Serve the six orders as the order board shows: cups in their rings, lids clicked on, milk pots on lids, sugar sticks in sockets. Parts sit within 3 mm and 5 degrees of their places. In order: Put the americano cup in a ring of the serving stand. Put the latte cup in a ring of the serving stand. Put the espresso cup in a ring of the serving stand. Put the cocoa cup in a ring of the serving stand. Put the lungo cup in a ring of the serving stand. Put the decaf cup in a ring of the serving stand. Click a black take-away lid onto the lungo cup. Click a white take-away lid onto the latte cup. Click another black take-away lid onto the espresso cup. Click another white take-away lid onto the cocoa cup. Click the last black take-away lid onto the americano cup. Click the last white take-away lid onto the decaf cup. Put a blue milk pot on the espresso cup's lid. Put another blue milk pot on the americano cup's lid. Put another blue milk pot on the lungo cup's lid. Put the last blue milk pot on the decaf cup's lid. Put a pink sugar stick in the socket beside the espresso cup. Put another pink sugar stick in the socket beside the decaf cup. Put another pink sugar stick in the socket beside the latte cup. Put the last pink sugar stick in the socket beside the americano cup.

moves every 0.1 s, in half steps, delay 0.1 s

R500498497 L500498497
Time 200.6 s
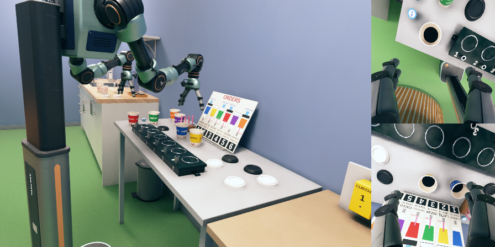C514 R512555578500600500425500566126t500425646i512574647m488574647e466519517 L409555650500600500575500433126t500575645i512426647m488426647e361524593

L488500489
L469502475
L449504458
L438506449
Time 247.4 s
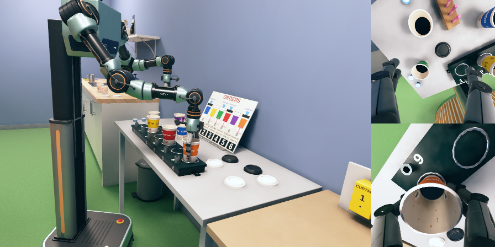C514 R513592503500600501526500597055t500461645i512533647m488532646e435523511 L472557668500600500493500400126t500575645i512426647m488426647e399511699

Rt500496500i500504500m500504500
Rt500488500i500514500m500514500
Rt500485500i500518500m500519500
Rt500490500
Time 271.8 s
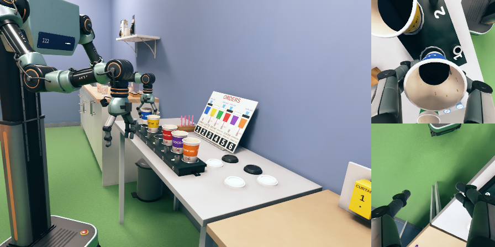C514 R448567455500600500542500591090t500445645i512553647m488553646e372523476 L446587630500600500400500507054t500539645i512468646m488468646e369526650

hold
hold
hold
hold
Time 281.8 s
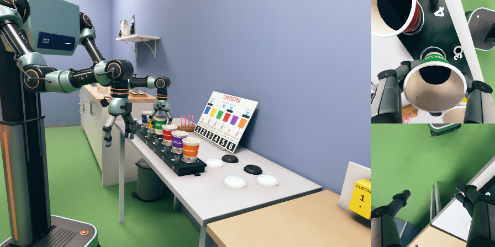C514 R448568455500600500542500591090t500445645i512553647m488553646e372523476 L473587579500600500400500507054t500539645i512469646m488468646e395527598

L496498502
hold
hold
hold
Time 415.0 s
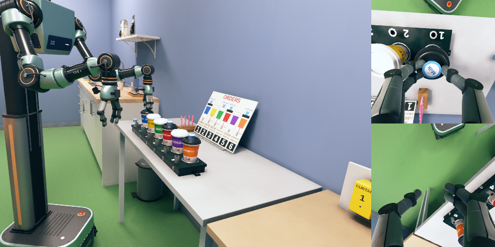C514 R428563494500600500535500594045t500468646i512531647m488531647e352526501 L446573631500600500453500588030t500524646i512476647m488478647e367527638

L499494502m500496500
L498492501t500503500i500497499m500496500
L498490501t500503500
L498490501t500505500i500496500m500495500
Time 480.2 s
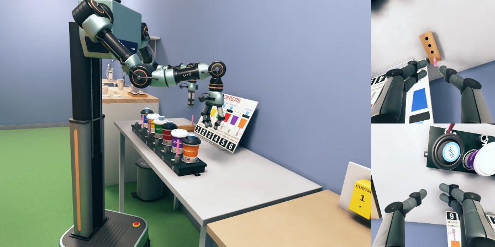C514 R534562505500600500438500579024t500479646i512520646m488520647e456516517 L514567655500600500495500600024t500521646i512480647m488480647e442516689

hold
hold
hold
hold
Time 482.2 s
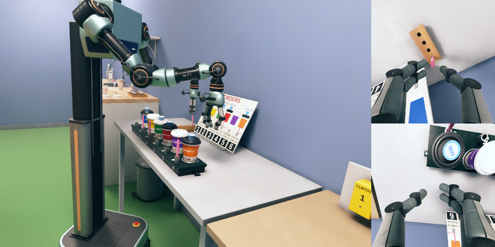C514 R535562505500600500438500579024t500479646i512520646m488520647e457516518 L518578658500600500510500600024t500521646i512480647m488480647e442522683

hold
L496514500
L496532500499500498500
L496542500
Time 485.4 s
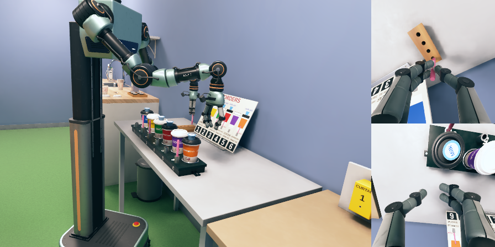C514 R535562505500600500438500579024t500479646i512520646m488520647e457516518 L518579658501600500510500600001t500511646i512494646m488490648e442522683

L496390497500494500500
L497394499501488502500
L497406499499482503500
L496432497498478501500
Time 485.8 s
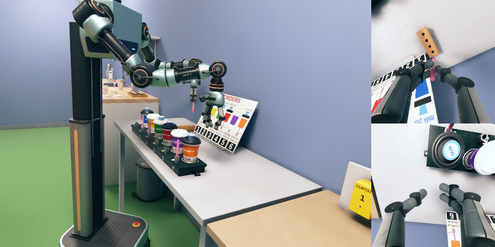C514 R535562506500600500438500579024t500479646i512520646m488520647e457516518 L518560658501600500506500600001t500511646i512494646m488490648e447510694

L496458497500476500500
L496480497500484500500
L497492499500494500500
hold
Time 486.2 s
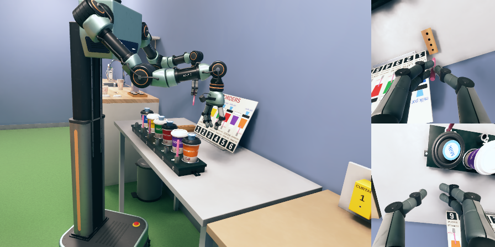C514 R535562505500600500438500579024t500479646i512520646m488520647e457516518 L518548658500600500490500600001t500510646i512494646m488490648e450504698

hold
hold
hold
hold
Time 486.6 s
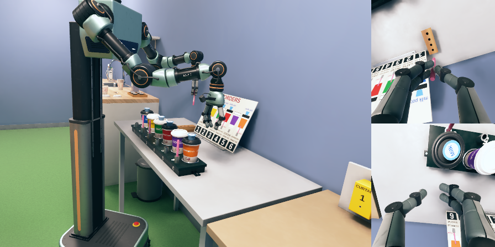C514 R535562505500600500438500579024t500479646i512520646m488520647e457516518 L518548658500600500490500599001t500510646i512494646m488490648e450504698

L495498498
hold
hold
hold
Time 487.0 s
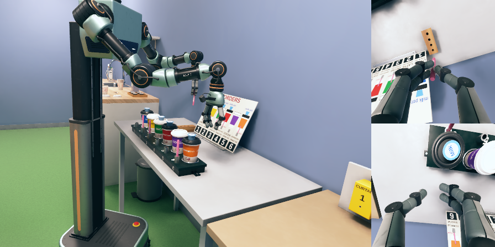C514 R535562505500600500438500579024t500479646i512520646m488520647e457516518 L518548658500600500490500599001t500510646i512494646m488490648e450504698

B500498500
B498492498
B495482495
B492472493
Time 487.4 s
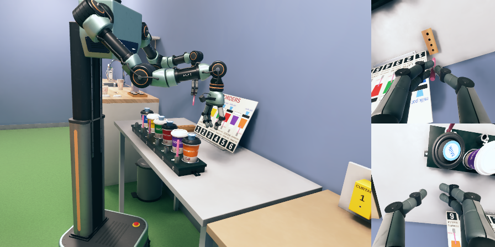C514 R535562505500600500438500579024t500479646i512520646m488520647e456516517 L518548658500600500490500599001t500510646i512494646m488490648e450504697

B490464491
B488455489
B486448487
B484441485
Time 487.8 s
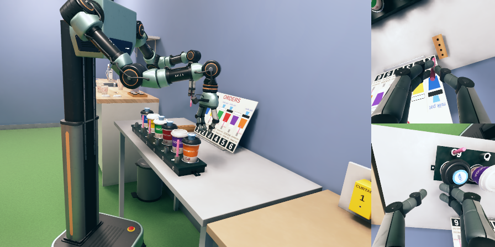C514 R525562488500600500440500580024t500479646i512520646m488520647e447516502 L512547641500600500493500600001t500510646i512494646m488490648e446504683

B483438484
B482434483
B481431483
B480430482
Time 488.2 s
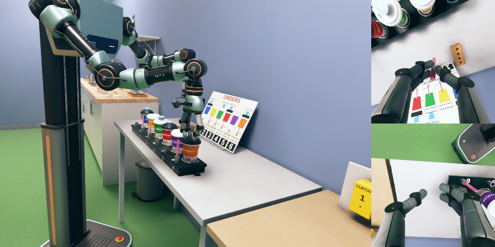C514 R508563459500600500444500583024t500479646i512520646m488520647e431516477 L502548613500600500497500600001t500510646i512494646m488490648e437504657

B480429482
B481431482
B482434483
B483438484
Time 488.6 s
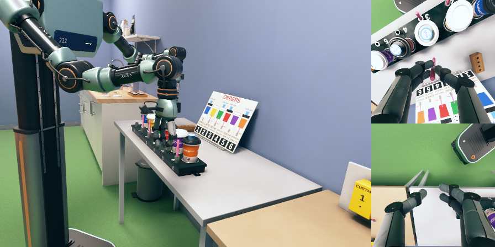C514 R487562428500600500448500586024t500479646i512520646m488520647e411516450 L488547581500600500502500600001t500510646i512494646m488490648e426504629

B485444486
B487453488
B489460490
B491468492
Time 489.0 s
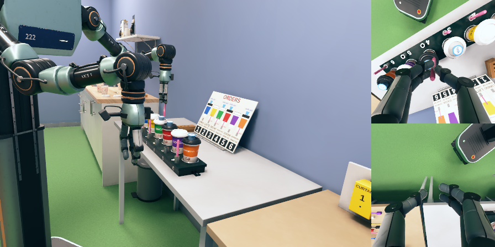C514 R468563402500600500452500588024t500479646i512520646m488520647e393516428 L476547555500600500506499600001t500510646i512494646m488490648e416504606

B494477494
B496487496
hold
hold
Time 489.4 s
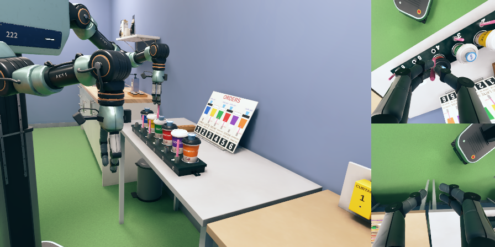C514 R459562391500600500454500589024t500479646i512520646m488520647e385516418 L470547544500600500508499600001t500510646i512494646m488490648e412504597

hold
hold
hold
hold
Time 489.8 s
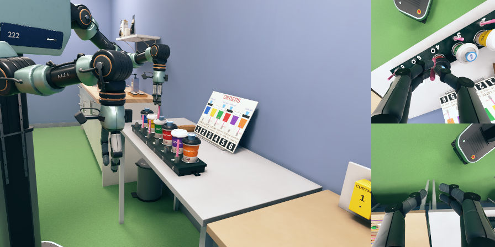C514 R460562393500600500454500589024t500479646i512520646m488520647e385516419 L471548546500600500508500600001t500510646i512494646m488490648e412504597

hold
hold
hold
L497486502500488500500
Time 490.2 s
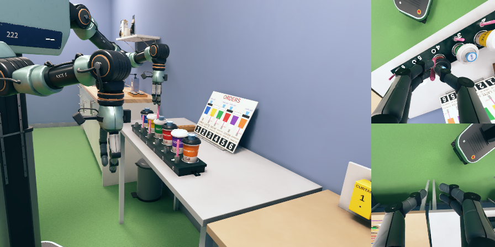C514 R459563392500600500454500589024t500479646i512520646m488520647e385516418 L471547545500600500508500600001t500510646i512494646m488490648e412504597

L497482502500476500500
L494510502500474500500
L494552502500478500500
L496590501500484500500
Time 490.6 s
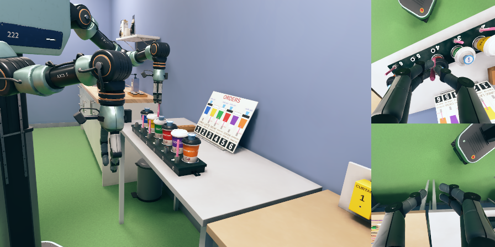C514 R460562392500600500454500589024t500479646i512520646m488520647e385516419 L471547546500600500496500600001t500510646i512494646m488490648e412502597

L497604500500492500500
L494594499
L494572499
R496498498 L497538500
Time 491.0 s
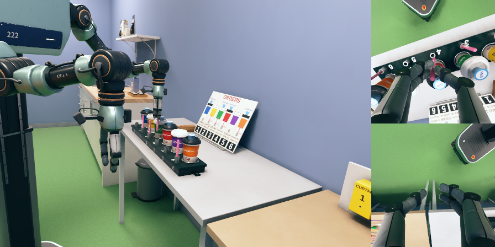C514 R460562392500600500454500589024t500479646i512520646m488520647e385516418 L470567546499600500488500599001t500510646i512494646m488490648e405515590

hold
hold
hold
hold
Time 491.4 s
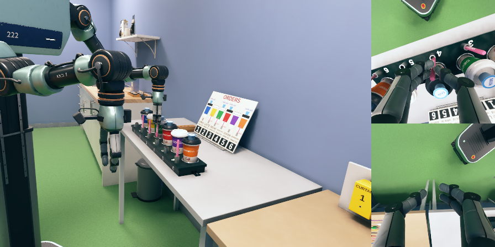C514 R460562392500600500454500589024t500479646i512520646m488520647e385516418 L470572546500600500488500599001t500510646i512494646m488490648e403518588

hold
hold
hold
L501506494499498498500
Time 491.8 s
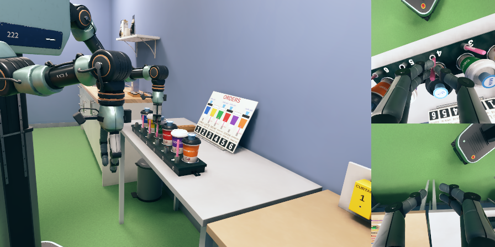C514 R460562392500600500454500589024t500479646i512520646m488520647e385516418 L471572546500600500488500599001t500510646i512494646m488490648e403518588

L503516490
L501520492
L498520497
L496522498
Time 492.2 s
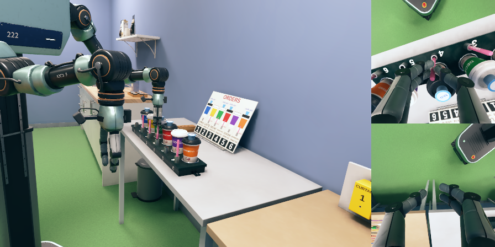C514 R460562392500600500454500589024t500479646i512520646m488520647e385516418 L471575545500600499488501599001t500510646i512494646m488490648e402521585

L496526501
L497526500
L497522500
L496514501
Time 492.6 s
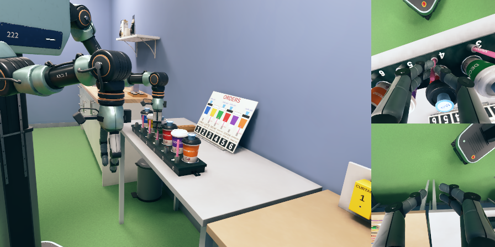C514 R460562392500600500454500589024t500479646i512520646m488520647e385516418 L471580545500600500488500599001t500510646i512494646m488490648e400523582

L492504503
L494498505
hold
hold
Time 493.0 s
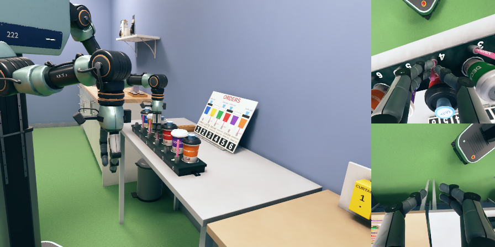C514 R460562392500600500454500589024t500479646i512520646m488520647e385516418 L471582545500600500488500599001t500510645i512494646m488490647e400523582

hold
hold
Lt500498499m500505498
Lt500499500m500502500
